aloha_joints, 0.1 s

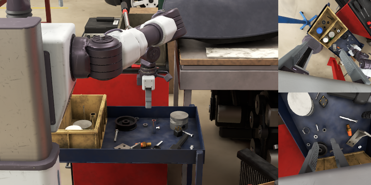R joints 94 35 -118 70 -66 11 35, 582 -323 124, 0 0 -100, -100 -2 0, 37. L joints 155 -6 -147 77 -39 75 -159, 510 40 549, 0 0 -100, 45 -89 0, 104. Torso joints 607. Camera -1102 -351 911, 92 4 -40, 3 -100 -1
[2.700, -0.100, -2.561, 1.339, -0.687, 1.317, -2.778, 1.00, 1.635, 0.615, -2.058, 1.218, -1.159, 0.197, 0.613, 0.36, 0.607]

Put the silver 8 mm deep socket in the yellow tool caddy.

[2.700, -0.098, -2.562, 1.340, -0.687, 1.316, -2.779, 1.00, 1.616, 0.638, -2.069, 1.191, -1.146, 0.196, 0.586, 0.36, 0.607]
